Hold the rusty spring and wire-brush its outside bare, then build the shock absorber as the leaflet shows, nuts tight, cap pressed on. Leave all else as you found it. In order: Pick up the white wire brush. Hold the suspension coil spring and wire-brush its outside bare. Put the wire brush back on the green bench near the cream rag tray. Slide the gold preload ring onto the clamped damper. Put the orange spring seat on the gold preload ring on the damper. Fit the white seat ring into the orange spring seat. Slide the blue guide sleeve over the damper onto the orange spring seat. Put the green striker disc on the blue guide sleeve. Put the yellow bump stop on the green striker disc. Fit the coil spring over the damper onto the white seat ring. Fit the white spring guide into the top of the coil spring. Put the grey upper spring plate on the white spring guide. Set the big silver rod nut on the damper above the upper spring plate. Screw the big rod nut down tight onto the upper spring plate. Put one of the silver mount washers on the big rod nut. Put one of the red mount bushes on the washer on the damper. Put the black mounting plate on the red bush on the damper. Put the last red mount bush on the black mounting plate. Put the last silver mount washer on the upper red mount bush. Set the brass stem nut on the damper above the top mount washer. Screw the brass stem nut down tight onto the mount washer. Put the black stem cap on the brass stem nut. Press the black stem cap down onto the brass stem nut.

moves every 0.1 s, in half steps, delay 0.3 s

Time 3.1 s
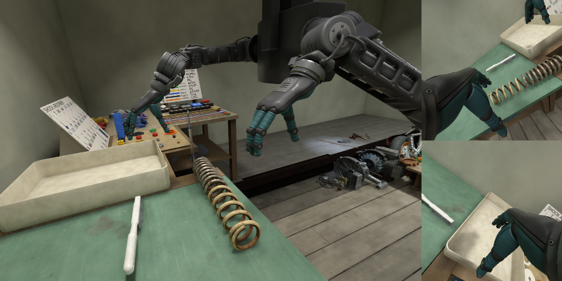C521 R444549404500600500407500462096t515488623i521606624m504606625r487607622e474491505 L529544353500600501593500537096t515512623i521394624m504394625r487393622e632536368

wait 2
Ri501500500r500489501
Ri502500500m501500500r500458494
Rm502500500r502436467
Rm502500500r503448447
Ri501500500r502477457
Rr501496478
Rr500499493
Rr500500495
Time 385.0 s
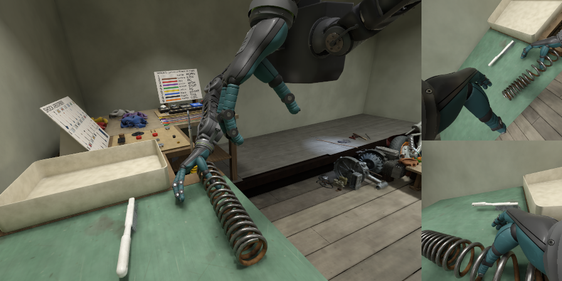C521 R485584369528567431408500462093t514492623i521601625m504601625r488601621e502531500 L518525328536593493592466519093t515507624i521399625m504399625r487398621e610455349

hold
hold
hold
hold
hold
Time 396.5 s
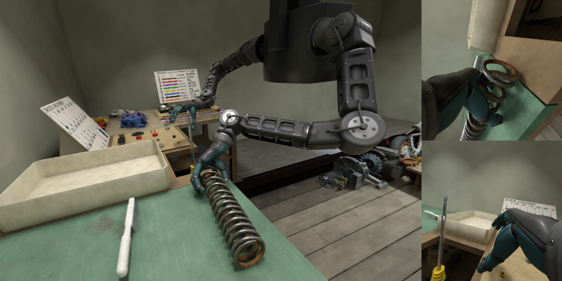C521 R461563479479575437420450467092t515494624i521601625m504601625r488601621e509509600 L493589380516579441597500526062t515492624i521414626m504416625r487418621e592550376

Lt500501500i500505500m500499500r500505500
Li500505500r500505500
Li500505500r500504500
Li500505500r500504500
Lt500492499m500503499r500498500
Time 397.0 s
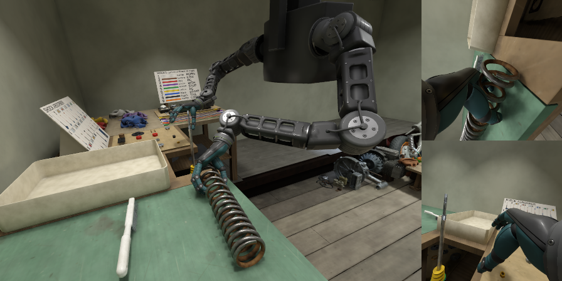C521 R461563479479575437420450467092t515494624i521601625m504601625r488601621e509509600 L493589380516579441597500526055t515489624i521420626m504418626r487426621e592550376

Lt501475496i500512498m500507498
Lt503460490i500520495m500512497
Lt503459488i500524493m500514497
R500500500 Lt503460487i499527492m501517496r500502500
L499500501t502462488i499527493r500503500
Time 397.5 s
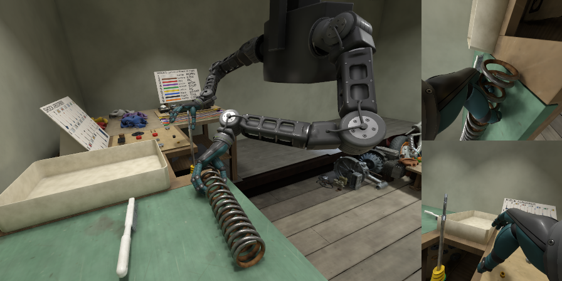C521 R461563479479575437420450467092t515494624i521601625m504601625r488601621e509509600 L494589380516579441597500526046t516483623i521424625m504419625r487426621e592550376

Lt502463488i499525494m501516496
L499494501501502499500
L499482504506502500500t502462488r501506499
L497472506508500503500i499527493
L496464504510500504500e499490487
L494466506508502503500
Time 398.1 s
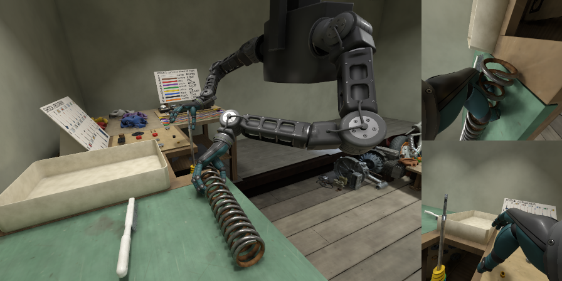C521 R461563479479575437420450467092t515494624i521601625m504601625r488601621e509509600 L494589380516580442597500526043t516481623i521425624m504421625r487428621e592550375

hold
hold
hold
hold
hold
